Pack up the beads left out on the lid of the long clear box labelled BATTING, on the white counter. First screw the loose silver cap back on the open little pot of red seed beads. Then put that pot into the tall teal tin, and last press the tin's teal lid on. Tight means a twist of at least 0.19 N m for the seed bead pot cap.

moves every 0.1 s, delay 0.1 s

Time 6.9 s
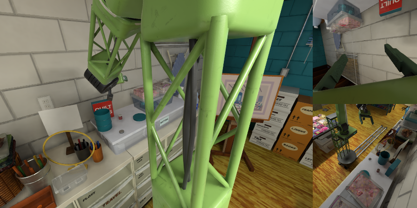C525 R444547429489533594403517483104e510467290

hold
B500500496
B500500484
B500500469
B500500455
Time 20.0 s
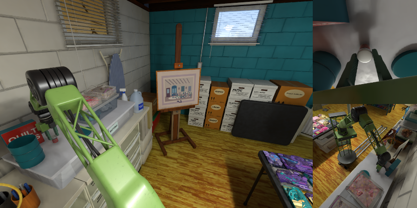C525 R324648429500600500538500592038e406533367

R500505500500541500500
R500505500500541500500
R500505501500536500500
R500505501500520500500
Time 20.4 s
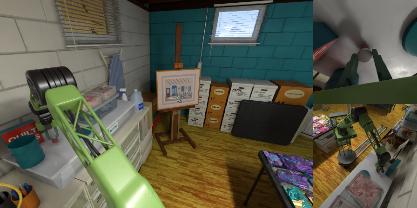C525 R324648429500600500584500554038e406532367

R500505501500507500500
hold
hold
R500502500
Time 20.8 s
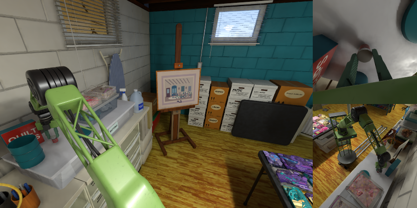C525 R324648429500600500593500537038e406533367

R500500500500500500510
R500500500500500500505
hold
hold
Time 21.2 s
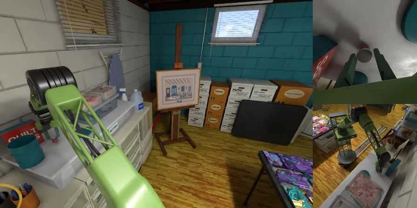C526 R324648429500600500593500537043e406532367

R500500500500497500500
R500499500500486500500
R500498500500474500500
R500498500500465500500
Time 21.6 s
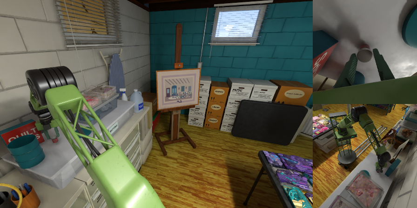C526 R324648429500600500586500550043e406532367

R500498500500461500500
R500498500500460500500
R500497500501460500500
R500497500501459500500
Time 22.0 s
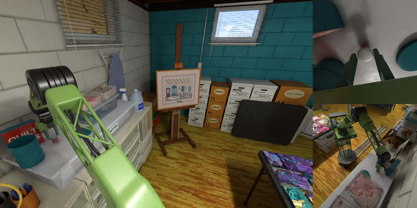C526 R324647429500600500544500590043e406532367

R500498500500459500500
R500498500500460500500
R500498500500460500500
R500497500500459500500
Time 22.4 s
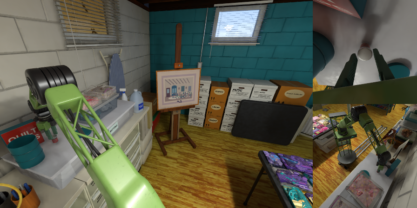C526 R324646429500600500484500599043e407531366

R500498500500460500500
R500498500500463500500
R500498500500468500479
R500499500500481500500
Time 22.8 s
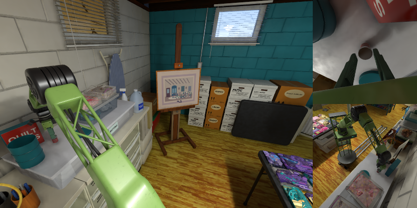C525 R324644429500600500432500573043e407531366

hold
hold
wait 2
R500501500
R500506500
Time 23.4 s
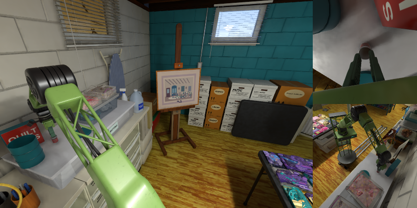C526 R324644429500600500425500566022e407531366

R500511500
R500514500
R500514500
R500520500
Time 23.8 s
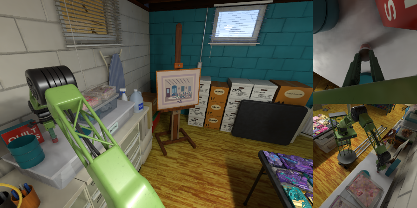C525 R324647429499600500425499566022e406532367

R500523500500502499500
R500524500499511499500
R500524500499522499500
R500524500499532499500
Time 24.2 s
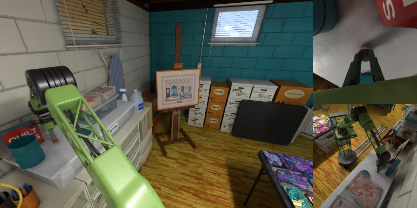C525 R323647429499600501429499571022e406532367

R500524500499538499500
R500524501499540499500
R500524500499541499500
R500524500499541499500
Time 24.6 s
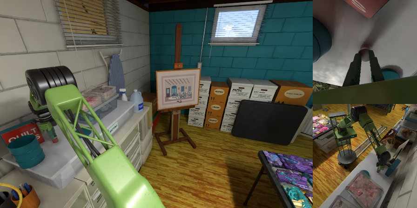C525 R323647429499600501475499597022e406532367

R501524500499541499500
R501524500499541499500
R501524500499541499500
R501523500499541499500
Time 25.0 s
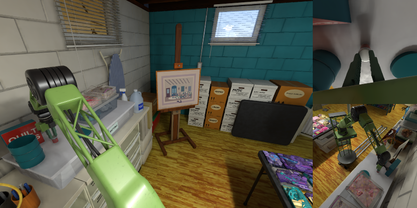C525 R323647429499600501535500594022e406532367

R500523500499542499500
R500523500499542499500
R499523500499539499500
R499523500499525499500
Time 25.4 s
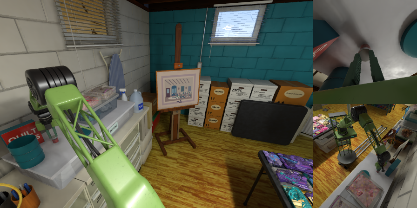C525 R323647429499600501582500557022e406532367

hold
R499523500499502500500
hold
hold
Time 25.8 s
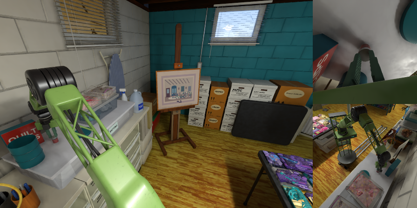C525 R323647429500600501592500538022e405532367

R499511500
R500500500
R500496500
R500494500500501500524
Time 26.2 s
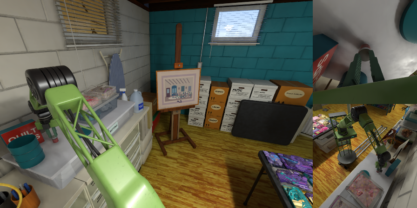C526 R324646429500600500592500538022e407532366

hold
hold
hold
R500501500
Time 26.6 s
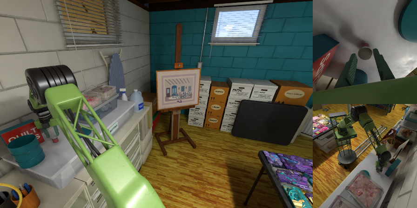C526 R324645429500600500593500537046e407531366

R500504500
R500507500
R500506500
R500503500500500500460
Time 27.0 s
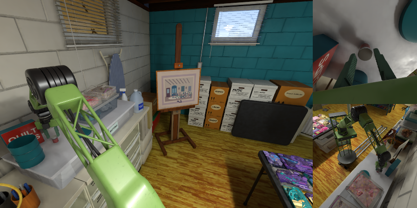C526 R324646429500600500593500537046e406532366

R500501500500500500460
R500501500500500500460
R500500500500500500462
hold
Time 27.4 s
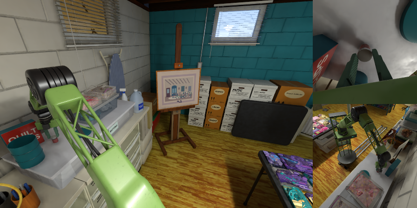C526 R324647429500600500593500537038e406532366

hold
R500499500
R500489500
R500476500500501500500
R500462499500506500500
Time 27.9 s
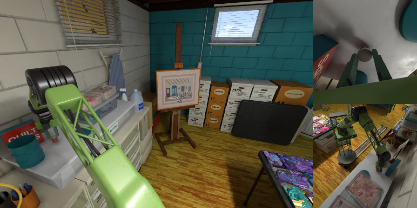C526 R324645429500600500593500537037e407531366

R500454500500512500500
R500451500500516500500
R500452499500517500500
R499452496500518500500
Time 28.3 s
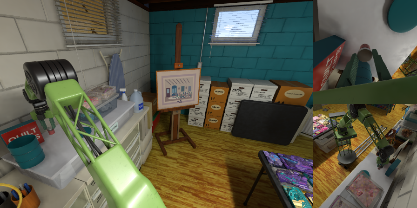C525 R324626429500600500598500522037e411525363

R499455490500519500500
R496468475500519500500
R493483461500519500500
R492494453500517500500
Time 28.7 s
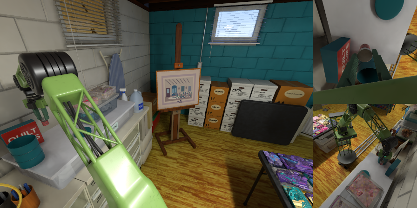C526 R323608423500600500600500494037e414518357

R492500452499516500500
R492502452499515500500
R492503453500514500500
R494502460500512500500
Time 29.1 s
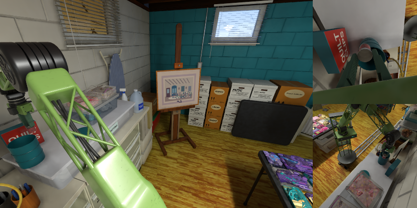C526 R320607403500600500595500469037e415511345

R495501470500509500500
R497502485
R499501496499501500500
hold
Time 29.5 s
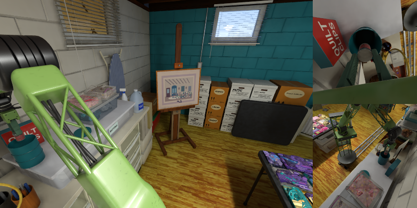C525 R318608390500600501590500457037e415508338

hold
hold
hold
hold
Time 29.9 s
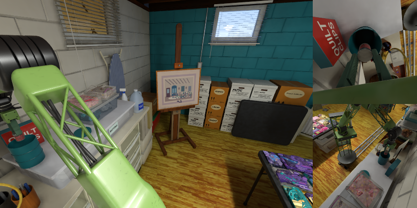C525 R318608389500600500590500456037e415508338

R500510500
R500522500
R500535500
R501541500
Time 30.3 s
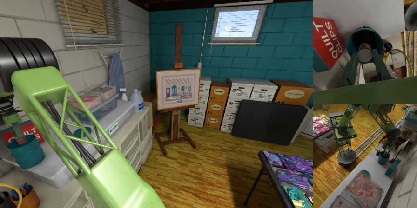C526 R318614389500600500590500456037e414509338

R500544500
R500544500
R500539500
R501530500
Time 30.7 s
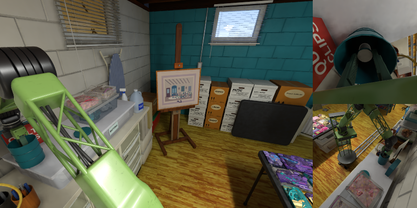C526 R318633389500600499590500456037e409515341

R501522500
R500516500
R500508500
R500502500500500500510
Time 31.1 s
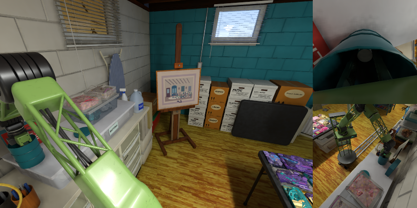C526 R318642389500600500590500456037e405519343

R500500500500500500509
hold
hold
hold
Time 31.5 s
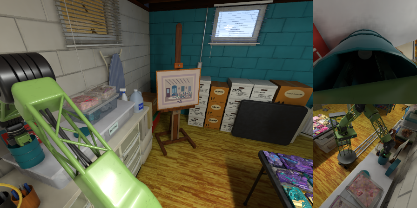C526 R318643389500600500590500456046e405519343

hold
hold
R500488500
R500473500
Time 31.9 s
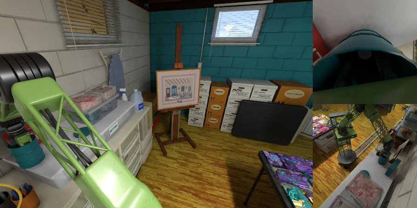C526 R318642389500600500590500456046e405519343

R501459499
R500453501
R502453505501500501500
R507458512502500504460
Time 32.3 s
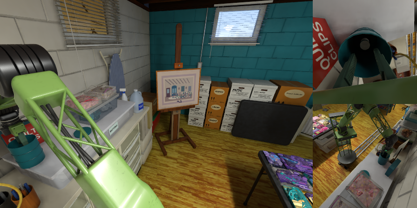C525 R318624390500600500590500456046e410513341

R515476526504500508460
R522495539506500511460
R524505545506500512463
R524504544506500513500
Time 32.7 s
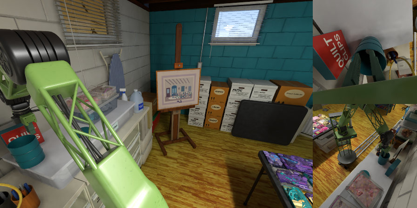C526 R325616403487599506589515457017e421506342

R524504544507500513500
R525504544507500513500
R525507543507500514500
R523511542507500513500
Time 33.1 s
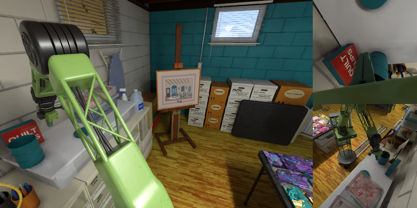C525 R336618422467593516584536459000e433501349

R518513533505500511500
R513514524504500509500
R511514519504500507500
R509514517504500507500
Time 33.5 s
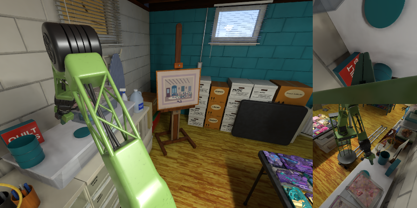C526 R343624436453585522577552463000e439501356

R507514514503500506500
R506512512502500504500
R505511509502500504500
R505511510502500504500
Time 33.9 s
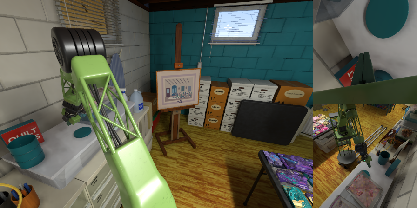C525 R346630442446581526573559465000e441503361

R506511510502500504500
R505512510502500505500
R505512510502500505500
R505512511502500504500
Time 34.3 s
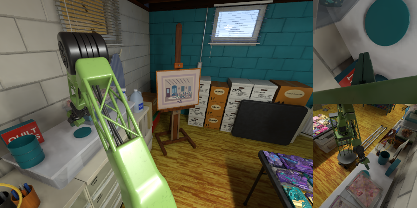C525 R349635446441576528568565467000e441506366

R506512511503500504500
R506512510503500505500
R505512510502500505500
R507515513503500506500
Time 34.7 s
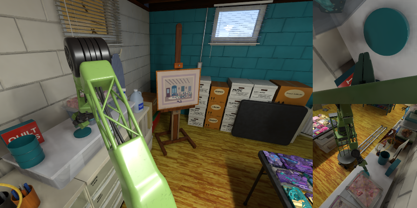C525 R351640451436571531564571469000e441509371

R509518516504500507500
R507513513
R503506505501500502500
R500500500
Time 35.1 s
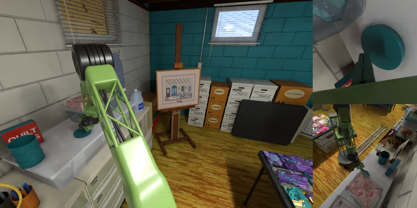C526 R354646456431565533558576472000e441514378

hold
hold
hold
R500508500
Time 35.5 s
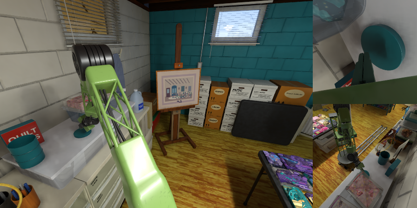C525 R354646456431564533558577472000e441514379

R500516500
R500517500
R502512499
R509506497
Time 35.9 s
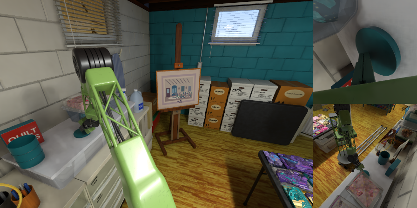C526 R354652456431564533558577472000e439517381

R518503494
R527503492
R531503490
R532503489
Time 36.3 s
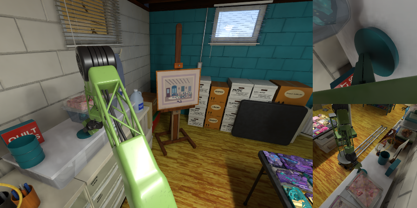C525 R363652453431564534557577472000e443515381

R531503490
R528503491
R524501492
R516493494500500500500
